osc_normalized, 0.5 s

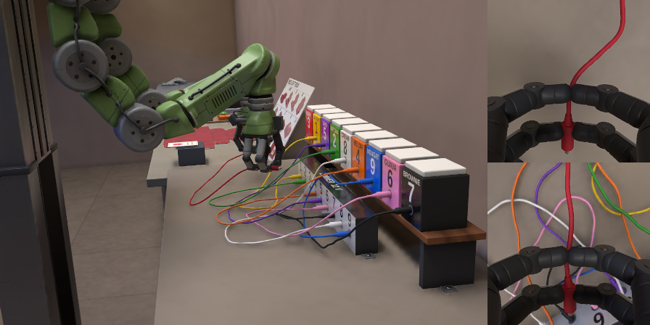R 460 -89 120, 1 -1 -100, 61 80 -1, 0, tips 19 -7 130, 18 6 130, -18 10 129, -18 -11 129. L 480 282 79, 1 1 -100, -68 74 0, 0, tips 19 7 131, 18 -5 131, -18 -11 129, -18 10 129. Base. Camera 288 -1287 447, 10 97 -24, 99 -12 -5

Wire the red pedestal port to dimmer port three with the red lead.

[0.172, 0.625, -0.052, -0.008, -0.006, 0.499, 1.00, 0.000, 0.000, 0.000, 0.000, 0.000, 0.000, 0.000, 0.000, 0.000, 0.000, 0.000, 0.000, 0.300, 0.042, 0.142, 0.001, -0.006, -0.556, 1.00, 0.000, 0.000, 0.000, 0.000, 0.000, 0.000, 0.000, 0.000, 0.000, 0.000, 0.000, 0.000, 0.000, 0.000, 0.000]
